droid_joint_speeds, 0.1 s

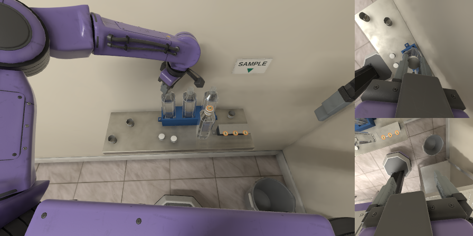R joints 146 89 70 125 7 -164 115, 333 -364 401, 0 0 -100, 0 -100 0, 94. L joints 124 6 51 88 -44 -86 146, 541 63 238, 20 29 -94, 82 -58 0, 28. Torso joints 784. Base. Head 3 59. Camera 118 3 705, 52 3 -85, 5 -100 0

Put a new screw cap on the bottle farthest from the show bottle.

[0.00, -0.01, 0.00, 0.01, -0.01, 0.02, 0.00, 0.00, -0.09, 0.41, 0.21, 0.42, -0.70, 0.31, -1.00, 1.00, 0.001, 0.000, 0.000, 0.00, 0.00, 0.00]
